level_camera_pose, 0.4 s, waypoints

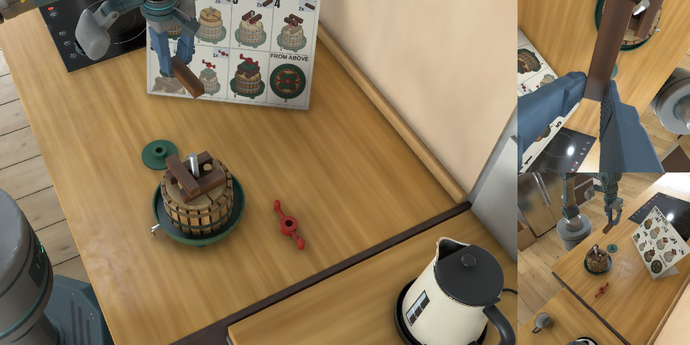R -168 834 850, -1 100 0, -82 -1 -58, 23. Base. Camera 1166, 1 81 58, 100 -1 0
R458709462499600500418499442023 B500500500

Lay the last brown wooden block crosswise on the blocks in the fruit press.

R467738446499600500417499444000
